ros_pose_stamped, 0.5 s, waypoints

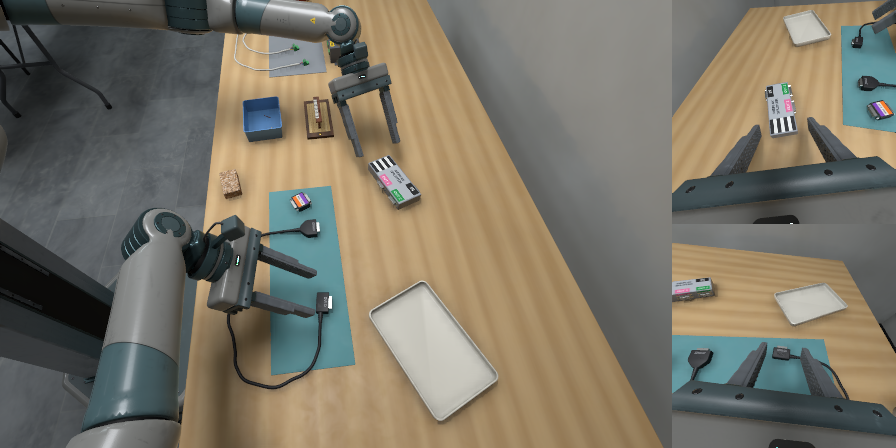R 573 -266 73, 68 -20 -70, -27 -96 0, 62. L 811 48 67, 13 -66 -74, -98 -17 -2, 86. Camera 578 -502 650, 12 53 -84, 97 -26 -2
right_pose: {position: {x: 0.5729, y: -0.2659, z: 0.0727}, orientation: {x: 0.914, y: -0.128, z: 0.382, w: 0.054}}
right_gripper: {position: 0.0621}
left_pose: {position: {x: 0.8115, y: 0.0485, z: 0.0673}, orientation: {x: 0.712, y: -0.603, z: 0.281, w: 0.224}}
left_gripper: {position: 0.0862}

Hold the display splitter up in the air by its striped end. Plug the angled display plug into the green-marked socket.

right_pose: {position: {x: 0.5727, y: -0.2634, z: 0.0703}, orientation: {x: 0.911, y: -0.130, z: 0.388, w: 0.054}}
left_pose: {position: {x: 0.8143, y: 0.0489, z: 0.0659}, orientation: {x: 0.717, y: -0.594, z: 0.289, w: 0.222}}
